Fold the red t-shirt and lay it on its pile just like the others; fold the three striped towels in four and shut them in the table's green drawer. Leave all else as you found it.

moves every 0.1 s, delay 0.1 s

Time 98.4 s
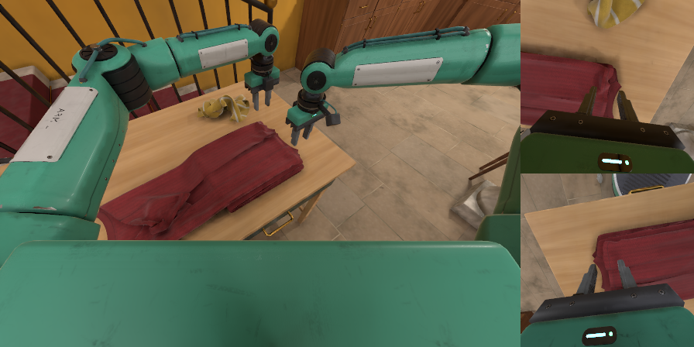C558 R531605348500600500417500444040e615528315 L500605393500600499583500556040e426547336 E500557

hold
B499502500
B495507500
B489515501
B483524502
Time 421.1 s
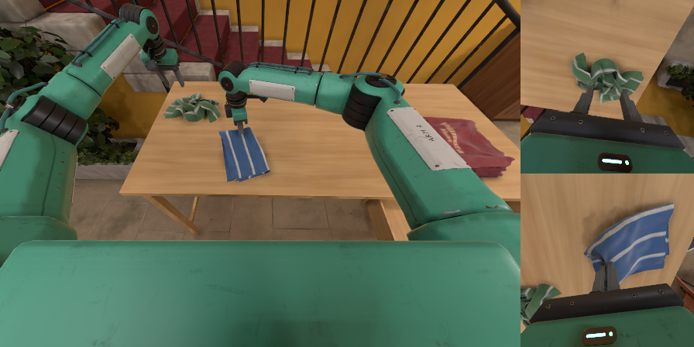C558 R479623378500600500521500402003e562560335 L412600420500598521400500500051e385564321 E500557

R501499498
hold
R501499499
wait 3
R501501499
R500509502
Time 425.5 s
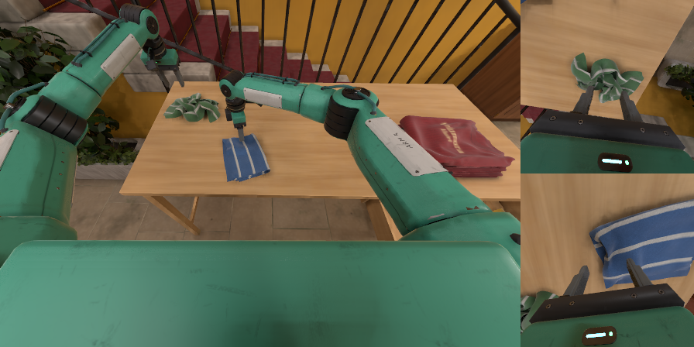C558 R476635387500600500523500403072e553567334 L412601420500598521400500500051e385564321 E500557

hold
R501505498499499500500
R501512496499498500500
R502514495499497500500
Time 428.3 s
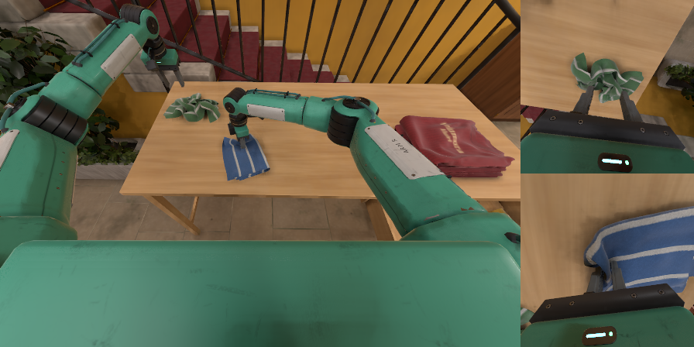C558 R478646380501600497530497405009e556573333 L412600420500598521400500500051e385564321 E500557

R503505494
R503505493
R503505493
hold
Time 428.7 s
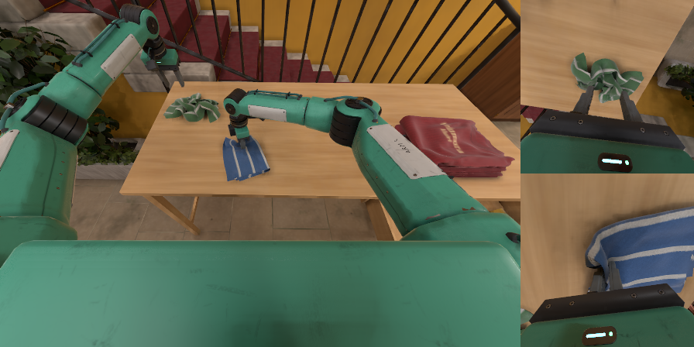C558 R479646378501600497529497404008e558573333 L412601420500598521400500500051e385564321 E500557

hold
R502505497
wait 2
R503499496500501500500
R503493495501501500500
R502488496501501500495
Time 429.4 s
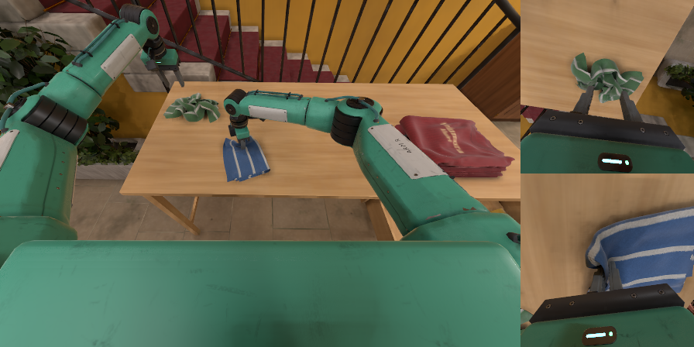C558 R479646377501600497529497404008e559572333 L412601420500598521400500500051e385564321 E500557

R501485496501501501500
R501485496502500501500
R502484496
R502483496501501500500
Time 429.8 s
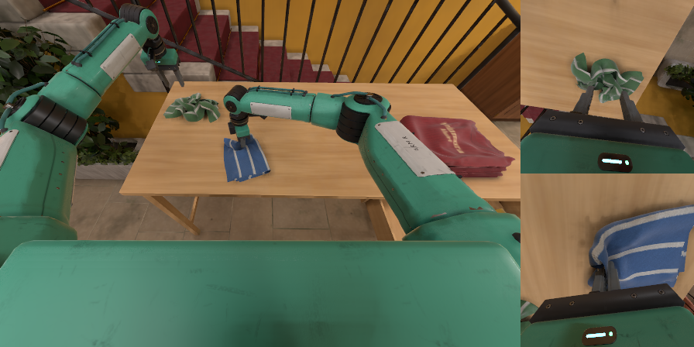C558 R479640376500600500528500404004e562569334 L412600420500598521400500500051e385564321 E500557

R502482495e501490502
R503480494500501500500e502489502
R503479494e504490501
R503480495e503490501
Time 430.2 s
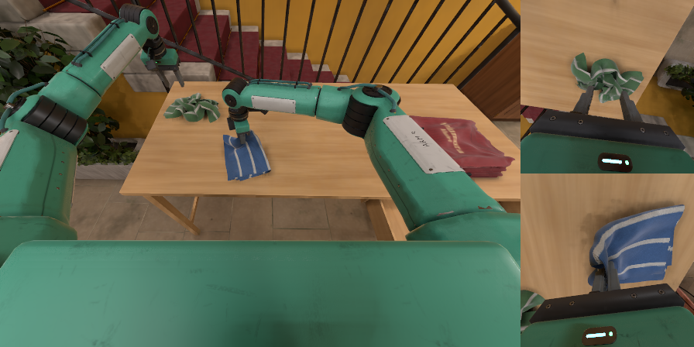C558 R480633374500600501527501404004e564565334 L412601420500598521400500500051e385564321 E500557

R503482495500501500500
R502489496
R501495498
hold
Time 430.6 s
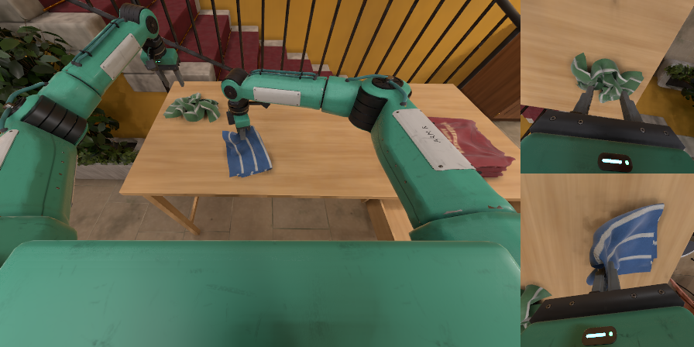C558 R481626373500600501526500403004e566561335 L412600420500598521400500500051e385564321 E500557

hold
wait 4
R501498498
R502489495
R503479492500501500500
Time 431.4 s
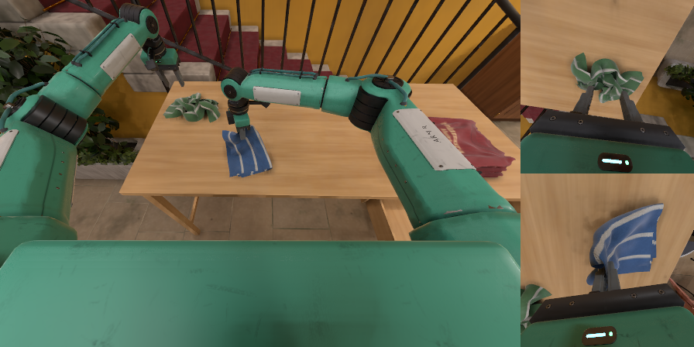C558 R481626373500600500526500403004e566561335 L412600420500598521400500500051e385564321 E500557

R504474490499502500500
R504474489499502500500
R504474489
R505475490500502500500
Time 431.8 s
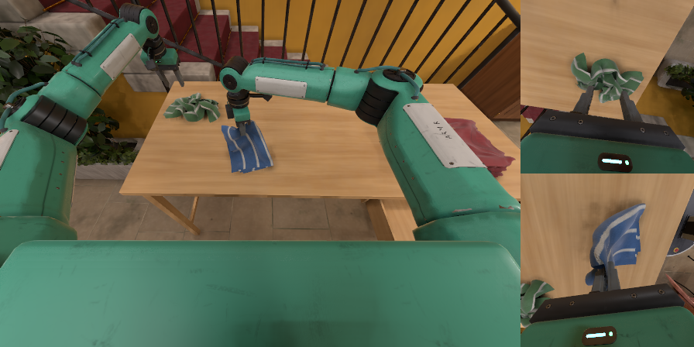C558 R482616369500600500524500403004e569557335 L412600420500598521400500500051e385564321 E500557

R509475490500505500500
R513474489500507500500e513485498 Le504500502
R516474489499508500500
R516474490499508500500
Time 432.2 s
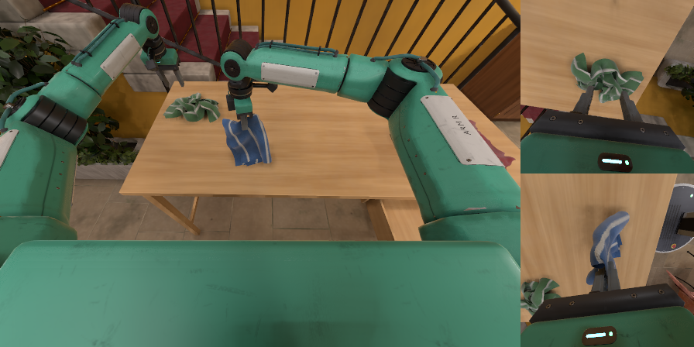C558 R485605365500600500517500402004e574551334 L412600420500598521400500500051e385564321 E500557

R516475490500509500500
R517476490500509500500
R522483488499510500500
R528491488500513500500
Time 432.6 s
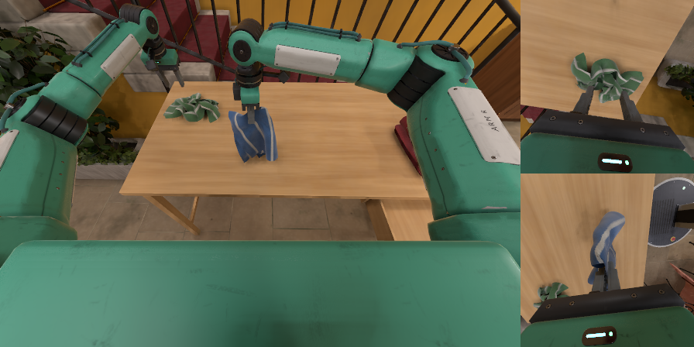C558 R493594360500600500503500400004e584545332 L412601420500598521400500500051e385564321 E500557

R531494488500514500500e528496492
R531494487499514500500
R530494487499514500500
R530495488500513499500
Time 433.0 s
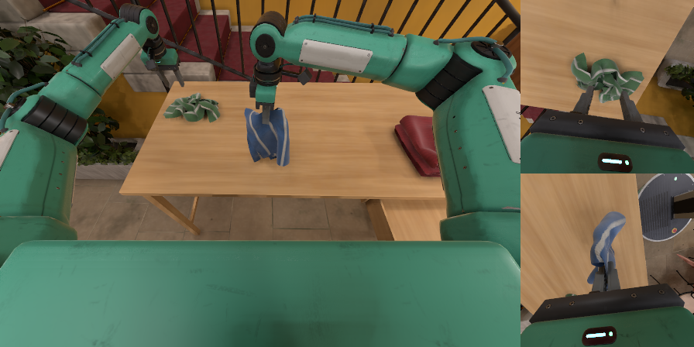C558 R505592356500600500484500401004e594543329 L412600420500598521400500500051e384564321 E500557

R530495488500513499500
R530495488499514500500
R530494488499514500500
R530495487500514500500e526496485
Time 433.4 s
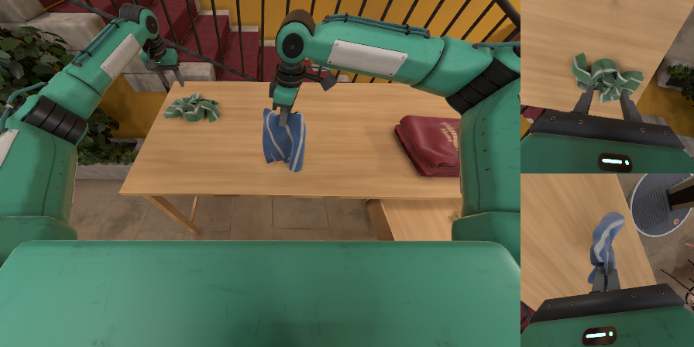C558 R518590351500600500464500407004e607543324 L412600420500598521400500500051e385564321 E500557

R527496488500512500500
R524498489500511500500
R523500490500510499500
R523500490499510499500
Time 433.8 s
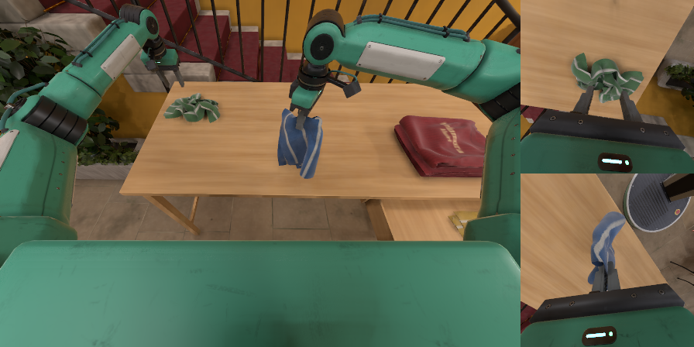C558 R529589346500600500447500415004e618542317 L412600420500598521400500500051e384564321 E500557

R523499489499510500500
R523499489500510500500
R523499489500511500500
R523499490500511500500
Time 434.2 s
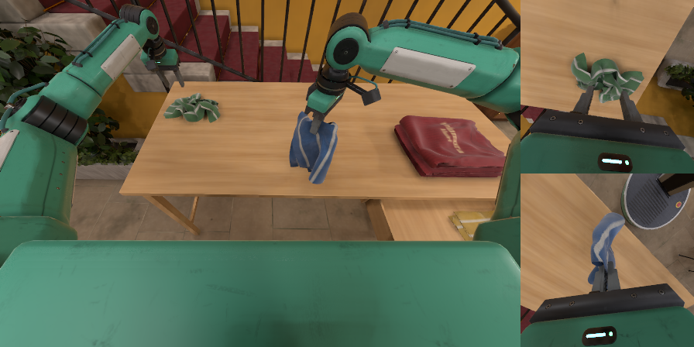C558 R540589341500600500434500425004e629543308 L412601420500598521400500500051e384564321 E500557

R523499490500510500500
R523499490500510500500
R522499489500510499500e517499482
R521499490500510499500e514497483
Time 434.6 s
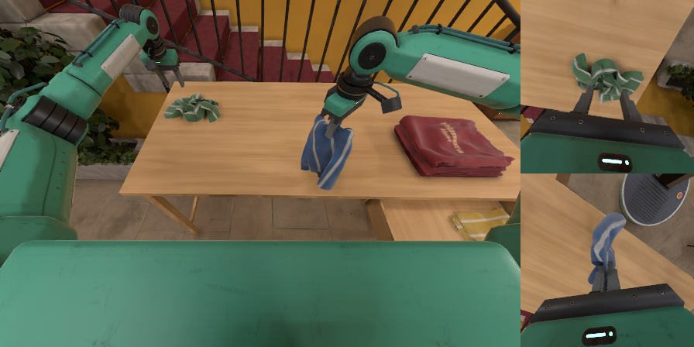C558 R549589338500600500424500435004e635544302 L412601420500598521400500500051e384564321 E500557

R513499493500506500500e507499490
Re501501498
hold
R499499500
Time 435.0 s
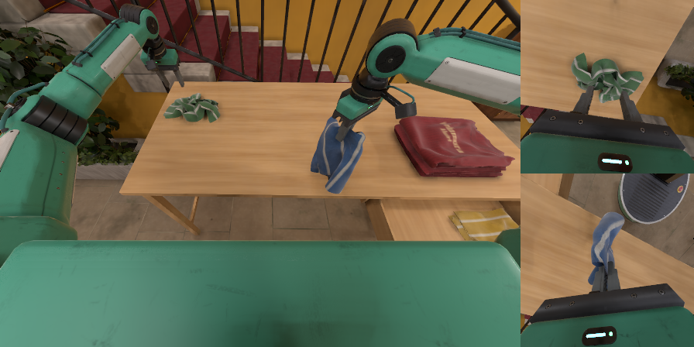C558 R555589335500600500418500442004e639543297 L412600420500598521400500500051e384564321 E500557

hold
R500499499500501500500
hold
hold
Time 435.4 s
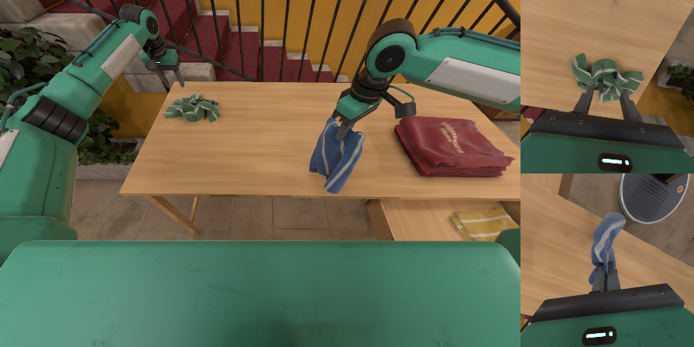C558 R555589336500600500418500443004e639543297 L412600420500598521400500500051e384564321 E500557

hold
hold
hold
hold
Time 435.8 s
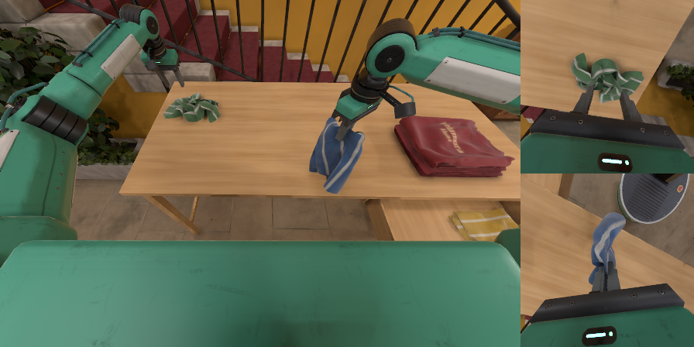C558 R555589336500600500418500443004e639543297 L412600420500598521400500500051e384564321 E500557

hold
hold
hold
hold
hold
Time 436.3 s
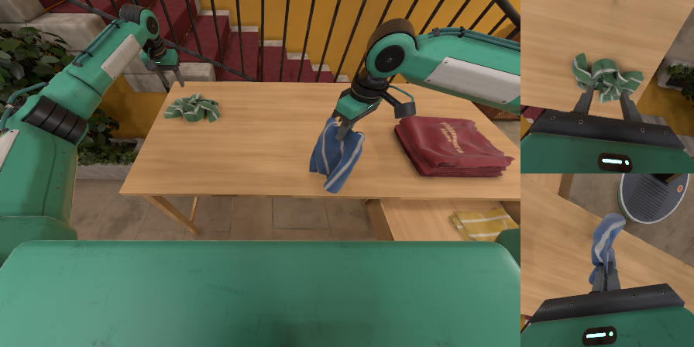C558 R555589336500600500418500443004e639543297 L412600420500598521400500500051e384564321 E500557

hold
hold
R512500489500504501500
R523502479500509502500
R528503475499511502500
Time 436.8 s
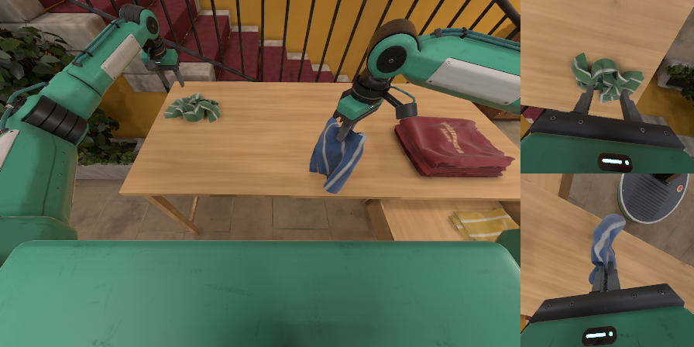C558 R559589333499600500416499446004e645545290 L412601420500598521400500500051e385564321 E500557

R528504475499511502500
R528504476499510502500
R527504477499510502500
R527503477499511502500
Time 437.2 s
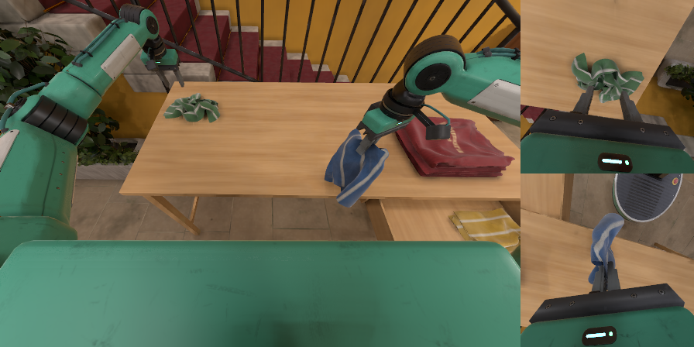C558 R569591324496600500409496459004e651547278 L412600420500598521400500500051e384564321 E500557

R527503476499511502500
R527503476499510502500
R526505477500510502500
R523510480499509503500
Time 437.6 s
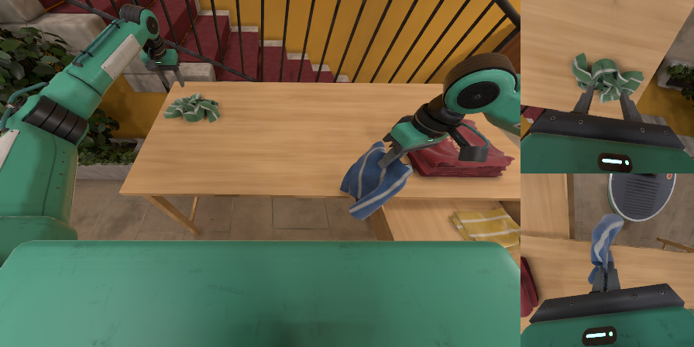C558 R581593314492600500404493474004e658550257 L412600421500598521400500500051e384564322 E500557

R520516481499508503500
R518519482499507504500
R518519483499507504500
R518519482499507504500
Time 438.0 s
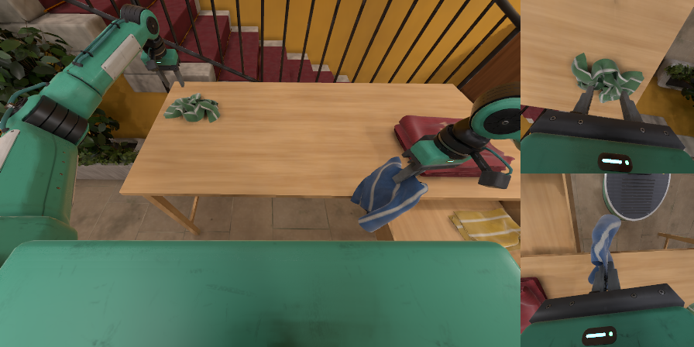C558 R591601305486599500402486487004e661553233 L412600421500598521400500500051e384564322 E500557

R518518482499507503500
R518518483499507503500e496503465 Le503500502
R518519484499507504500
R516519489
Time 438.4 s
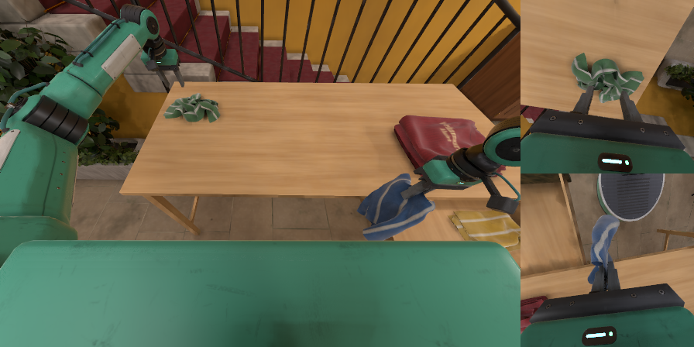C558 R599610298480598500402480498004e659554217 L412601421500598521400500500051e385565322 E500557

R513518494500502501500
R511517498500501501500
R511518498500501501500
R511518497500501501500
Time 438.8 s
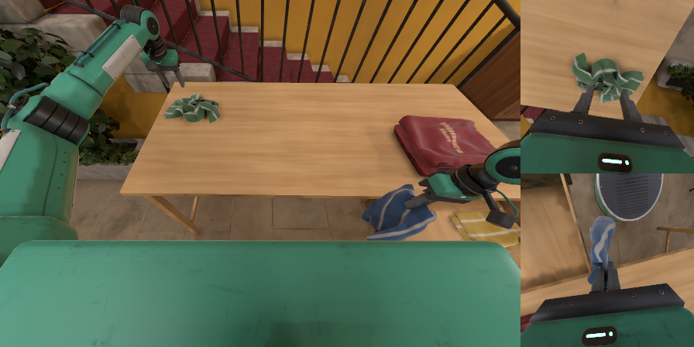C558 R605618296478597500403478501004e658553212 L412601421500598521400500500051e385565322 E500557

R512517497500501502500
R516515498
R521513499
R523512498500500501500e499502496
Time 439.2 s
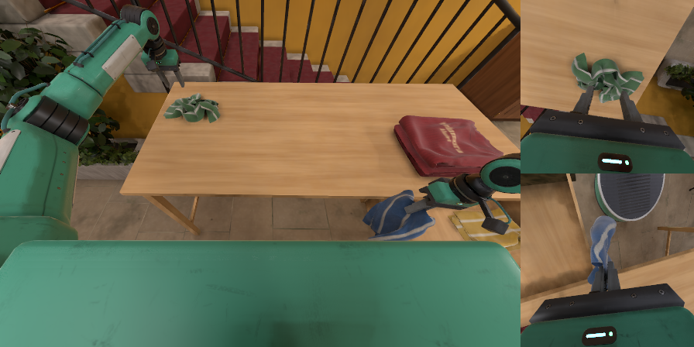C558 R612626296475597500403475501004e657552210 L412601421500598521400500500051e384565322 E500557

R524512499e500504496
R524512499500501501500
R523513499
R523513498500500501500
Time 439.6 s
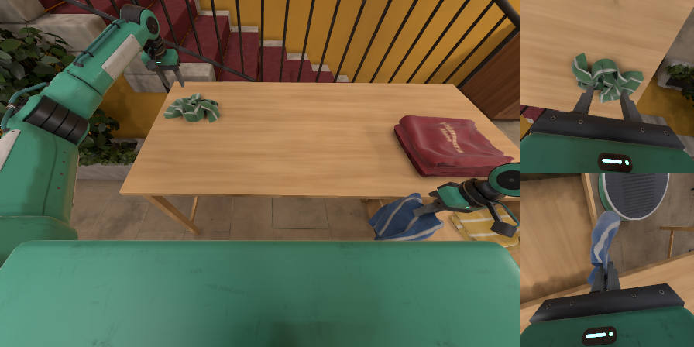C558 R621631296474596500404474502004e657553208 L412600421500598521400500500051e384564322 E500557

R524512499
R525512499
R525512499
R525512499
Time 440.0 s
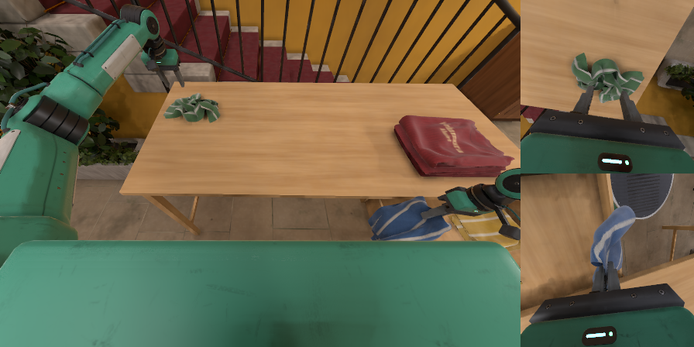C558 R633638296472596500404472502004e657552208 L412600421500598521400500500051e384564322 E500557

R526512499
R526511499e502503505
R526511499e502503505
R527510499e503502507
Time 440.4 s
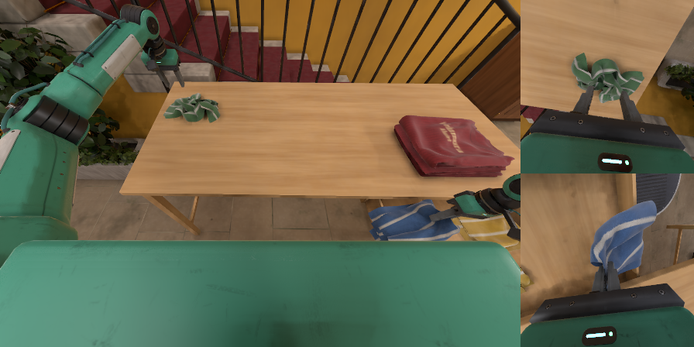C558 R644642295472596500404472502004e657552210 L412600421500598521400500500051e384564322 E500557

R529508500500500498500e503501508
R530507500e503501508
R529506500500500498500e502501510
R529506499500500498500e502501510
